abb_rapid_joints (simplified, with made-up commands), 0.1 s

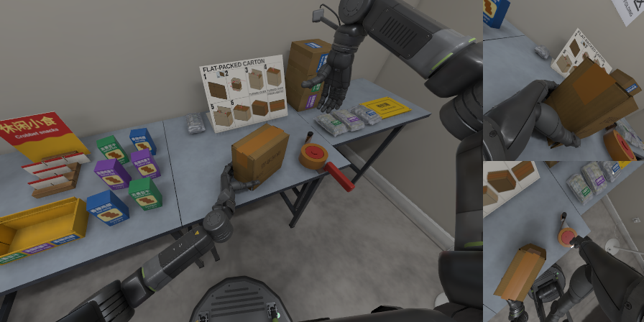R joints 108 39 -89 62 101 -106 85, 544 -264 1099, -33 58 -74, 37 -65 -67, 96, tips 15 -36 106, 21 130 107, 4 130 108, -12 130 104, -31 125 84. L joints 20 15 -58 101 -48 -44 154, 486 -69 861, 56 -81 -18, -82 -57 0, 96, tips 16 12 123, 21 -107 122, 4 -102 125, -12 -101 122, -27 -99 105. Torso joints 285. Base. Head -6 46. Camera 95 -10 1373, 66 -7 -75, -11 -99 0
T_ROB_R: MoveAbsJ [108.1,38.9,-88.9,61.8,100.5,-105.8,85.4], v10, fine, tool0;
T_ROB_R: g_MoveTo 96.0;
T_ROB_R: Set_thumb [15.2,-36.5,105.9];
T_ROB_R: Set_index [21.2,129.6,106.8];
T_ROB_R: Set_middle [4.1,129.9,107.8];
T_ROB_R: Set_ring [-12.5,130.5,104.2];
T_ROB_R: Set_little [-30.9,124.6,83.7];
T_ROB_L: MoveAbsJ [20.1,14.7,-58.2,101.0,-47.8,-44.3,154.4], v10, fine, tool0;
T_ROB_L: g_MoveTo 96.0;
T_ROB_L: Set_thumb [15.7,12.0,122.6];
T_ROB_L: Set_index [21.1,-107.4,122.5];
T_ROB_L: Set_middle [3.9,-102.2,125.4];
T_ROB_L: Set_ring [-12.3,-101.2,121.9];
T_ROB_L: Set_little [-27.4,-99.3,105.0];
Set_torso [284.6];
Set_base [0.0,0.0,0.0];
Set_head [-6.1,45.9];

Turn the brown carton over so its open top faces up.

T_ROB_R: Set_thumb [14.6,-36.8,105.8];
T_ROB_R: Set_index [21.3,129.8,106.7];
T_ROB_R: Set_middle [4.1,130.1,107.7];
T_ROB_R: Set_ring [-12.4,130.4,104.6];
T_ROB_R: Set_little [-30.5,125.0,83.4];
T_ROB_L: MoveAbsJ [21.4,15.0,-57.9,104.7,-43.3,-46.9,150.0], v150, fine, tool0;
T_ROB_L: g_MoveTo 86.4;
T_ROB_L: Set_thumb [14.0,1.6,124.6];
T_ROB_L: Set_index [21.1,-101.7,124.3];
T_ROB_L: Set_middle [4.0,-95.0,125.2];
T_ROB_L: Set_ring [-12.2,-98.1,122.2];
T_ROB_L: Set_little [-27.6,-100.5,104.8];
Set_base [-0.1,0.1,0.0];
